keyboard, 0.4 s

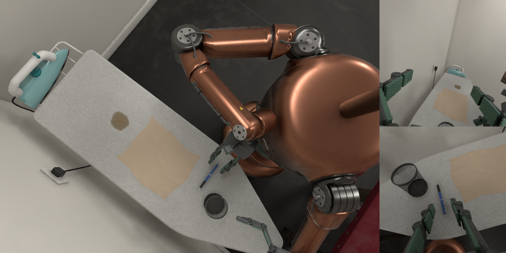R 119 1029 -10, -39 79 -48, -77 0 64, 43. L 113 806 -230, -92 8 39, 40 7 92, 138. Camera 1990, 1 99 12, 100 -1 0

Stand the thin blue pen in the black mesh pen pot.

-
